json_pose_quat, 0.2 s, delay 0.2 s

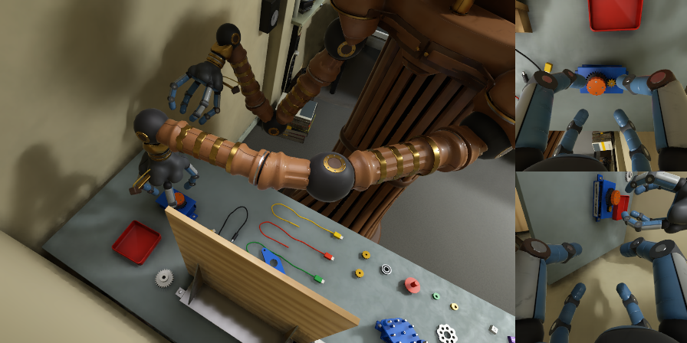R 552 -445 210, 76 23 -61, 64 -45 62, 90, tips 0 -55 179, 55 0 179, 0 55 179, -55 0 179. L 737 -261 143, 0 0 -100, 92 -39 0, 75, tips 0 47 179, 47 0 179, 0 -47 179, -47 0 179. Base. Camera 883 231 965, -41 -39 -83, -77 63 9
{"right": {"position": [0.552, -0.445, 0.210], "rotation": [0.132, 0.742, 0.506, 0.419], "gripper": 0.090, "thumb": [0.000, -0.055, 0.179], "index": [0.055, 0.000, 0.179], "middle": [0.000, 0.055, 0.179], "ring": [-0.055, 0.000, 0.179]}, "left": {"position": [0.737, -0.261, 0.143], "rotation": [0.001, -0.834, -0.551, -0.001], "gripper": 0.075, "thumb": [0.000, 0.047, 0.179], "index": [0.047, 0.000, 0.179], "middle": [0.000, -0.047, 0.179], "ring": [-0.047, 0.000, 0.179]}, "base": [0.000, 0.000, 0.000]}

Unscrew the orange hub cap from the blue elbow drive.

{"right": {"position": [0.553, -0.445, 0.210], "gripper": 0.091}, "left": {"position": [0.733, -0.256, 0.122], "gripper": 0.061, "thumb": [0.000, 0.040, 0.179], "index": [0.039, 0.000, 0.179], "middle": [0.000, -0.040, 0.179], "ring": [-0.040, 0.000, 0.179]}}
